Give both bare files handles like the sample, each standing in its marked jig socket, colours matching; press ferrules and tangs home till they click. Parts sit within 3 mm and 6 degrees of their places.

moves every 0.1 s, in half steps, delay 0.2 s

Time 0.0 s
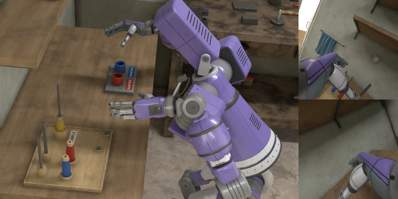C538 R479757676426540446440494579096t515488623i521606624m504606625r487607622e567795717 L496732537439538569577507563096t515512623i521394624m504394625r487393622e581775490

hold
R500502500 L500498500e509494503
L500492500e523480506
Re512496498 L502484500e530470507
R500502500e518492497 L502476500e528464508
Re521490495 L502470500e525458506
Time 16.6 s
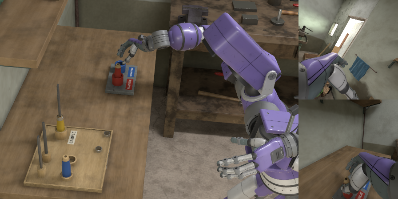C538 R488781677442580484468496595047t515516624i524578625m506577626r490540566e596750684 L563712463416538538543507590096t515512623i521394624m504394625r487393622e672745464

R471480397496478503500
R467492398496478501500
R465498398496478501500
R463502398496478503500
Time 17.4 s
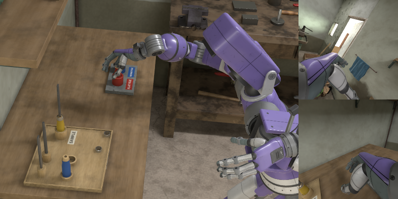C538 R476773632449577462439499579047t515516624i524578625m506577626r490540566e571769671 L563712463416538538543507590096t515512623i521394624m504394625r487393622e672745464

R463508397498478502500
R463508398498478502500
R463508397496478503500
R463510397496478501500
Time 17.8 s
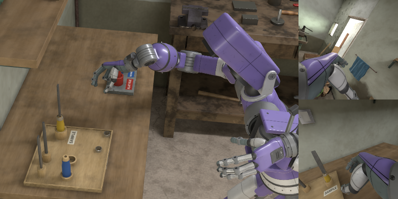C538 R468775610455576453427500568047t515516624i524578625m506577626r490540566e558774660 L563712463416538538543507590096t515512623i521394624m504394625r487393622e672745464

R463510397496478501500
R465510396496478503500e461510431
R465512396496478503500
R463514397496480503500
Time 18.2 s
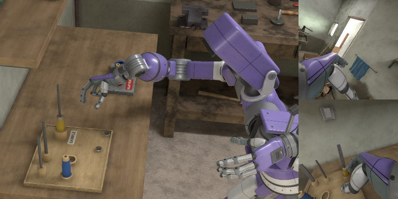C538 R460777586464574444416501555047t515516624i524578625m506577626r490540566e548775647 L563712463416538538543507590096t515512623i521394624m504394625r487393622e672745464

R463518398496480503500
R464524402496478503500
R467530410496480503500
R474534425496484503500
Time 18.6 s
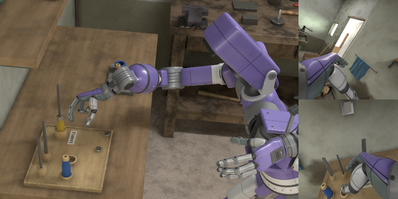C538 R452780563473573437409501540047t515516624i524578625m506577626r490540566e540775631 L563712463416538538543507590096t515512623i521394624m504394625r487393622e672745464

R481532446496488503500
R489524469498492500500
R494514485
hold
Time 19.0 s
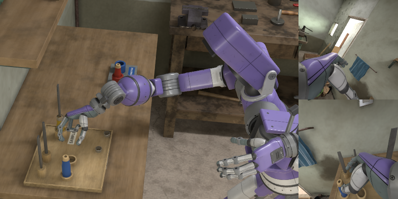C538 R447787546480571432404500528047t515516624i524578625m506577626r490540566e536775619 L563712462416538538543507590096t515512623i521394624m504394625r487393622e672745464

hold
hold
hold
hold
hold
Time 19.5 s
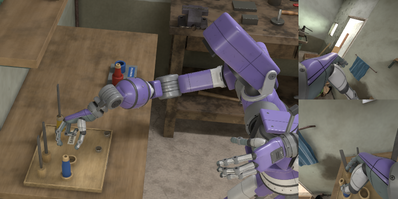C538 R446788544482571432404500526047t515516624i524578625m506577626r490540566e536775617 L563712463416538538543507590096t515512623i521394624m504394625r487393622e672745464

R499510496500498502500
R497522492
R495538485e497498494
R494550477t500504500i500497500m500497500e495490493
R492550477i500498500m500498500
